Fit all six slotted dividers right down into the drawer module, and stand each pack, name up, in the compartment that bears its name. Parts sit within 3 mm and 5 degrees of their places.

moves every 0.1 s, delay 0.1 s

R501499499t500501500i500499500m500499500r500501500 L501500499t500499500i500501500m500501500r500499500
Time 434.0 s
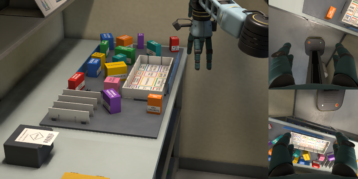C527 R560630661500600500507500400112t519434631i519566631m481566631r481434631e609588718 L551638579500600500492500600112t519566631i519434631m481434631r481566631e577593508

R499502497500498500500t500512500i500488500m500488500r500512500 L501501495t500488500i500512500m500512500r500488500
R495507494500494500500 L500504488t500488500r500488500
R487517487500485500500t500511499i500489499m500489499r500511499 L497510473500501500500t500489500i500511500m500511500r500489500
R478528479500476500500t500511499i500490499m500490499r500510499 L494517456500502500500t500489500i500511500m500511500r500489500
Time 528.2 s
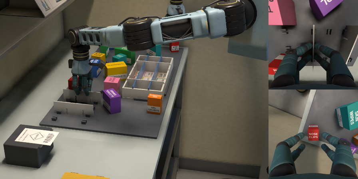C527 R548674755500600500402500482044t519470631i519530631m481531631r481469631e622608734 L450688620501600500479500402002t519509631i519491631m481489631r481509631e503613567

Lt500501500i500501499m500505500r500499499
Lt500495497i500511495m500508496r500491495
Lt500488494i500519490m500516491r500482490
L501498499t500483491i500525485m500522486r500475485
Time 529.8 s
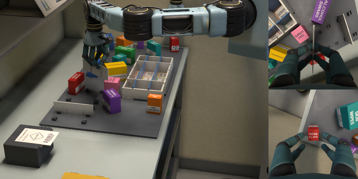C527 R548675755500600500402500482044t519470631i519530631m481531631r481469631e622608734 L464664632500600498423499436000t519507630i519494631m481493630r481506631e502604565

L550500538499567499500
L551500538499567499500e502498526
L551500538499566500500e503498529
L550499538499566500500e504498531
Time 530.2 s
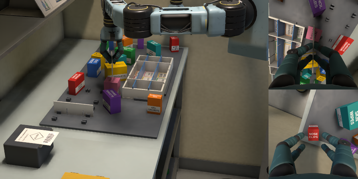C527 R548674755500600500402500482044t519470631i519530631m481531631r481469631e622608734 L481664645499600497400500510000t519507630i519494631m481493630r481506631e502604574

L550500538499566500500e505497533
L550500538499567500500e507499534
L549499538499567500500
L549499537499567500500
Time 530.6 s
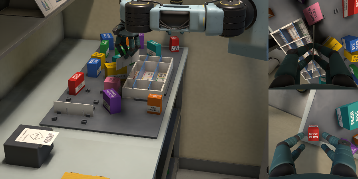C527 R548675755500600500402500482044t519470631i519530631m481531631r481469631e622608734 L493665656497600497424500565000t519507630i519494631m481493630r481506631e503603581

L549500536500565500500
L547503534500562500500
L540510529501553500500
L531519523501542500500
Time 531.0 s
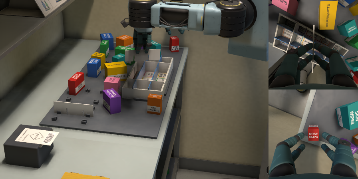C527 R548675755500600500402500482044t519470631i519530631m481531631r481469631e622608734 L508665668495600498482501598000t519507630i519494631m481493630r481506631e506603592

L520523514501527500500
L510522507
L504515501
L502508499
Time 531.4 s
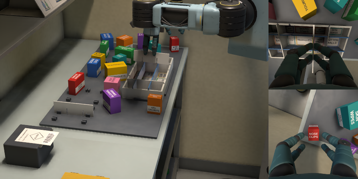C527 R548675755500600500402500482044t519470631i519530631m481531631r481469631e622608734 L515671674495600500519501598000t519507630i519494631m481493630r481506631e509606598

hold
hold
hold
hold
